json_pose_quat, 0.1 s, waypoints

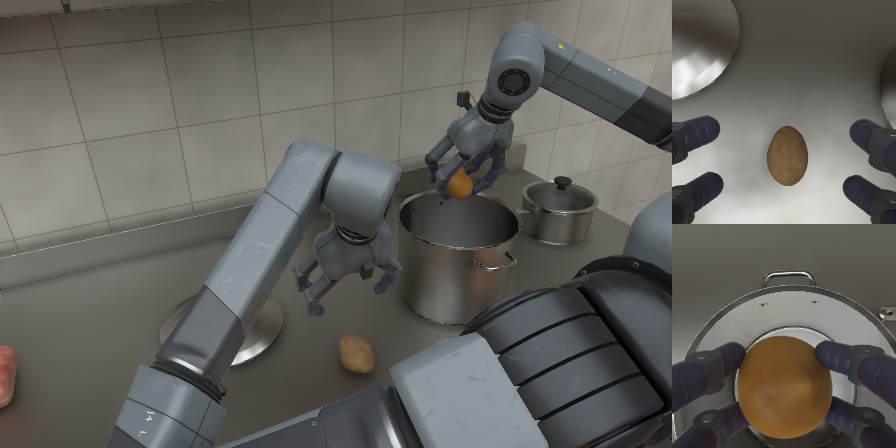R 639 -107 259, 43 3 -90, -3 -100 -5, 46, tips 23 -35 176, 22 30 175, -22 36 175, -22 -30 175. L 514 190 186, 45 -9 -89, -2 -100 9, 89, tips 22 55 176, 22 -54 176, -22 -54 176, -22 54 176. Camera -105 462 699, 80 -33 -50, -40 -92 -2
{"right": {"position": [0.639, -0.107, 0.259], "rotation": [0.019, -0.976, 0.017, -0.218], "gripper": 0.046, "thumb": [0.023, -0.035, 0.176], "index": [0.022, 0.030, 0.175], "middle": [-0.022, 0.036, 0.175], "ring": [-0.022, -0.030, 0.175]}, "left": {"position": [0.514, 0.190, 0.186], "rotation": [0.045, 0.972, -0.002, 0.230], "gripper": 0.089, "thumb": [0.022, 0.055, 0.176], "index": [0.022, -0.054, 0.176], "middle": [-0.022, -0.054, 0.176], "ring": [-0.022, 0.054, 0.176]}}

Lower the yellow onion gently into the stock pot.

{"right": {"position": [0.638, -0.108, 0.259], "rotation": [0.017, -0.976, 0.018, -0.215], "gripper": 0.031, "thumb": [0.022, -0.020, 0.172], "index": [0.022, 0.012, 0.170], "middle": [-0.022, 0.015, 0.170], "ring": [-0.022, -0.012, 0.169]}, "left": {"position": [0.498, 0.170, 0.115], "rotation": [0.030, 0.982, 0.011, 0.187], "thumb": [0.022, 0.054, 0.176]}}
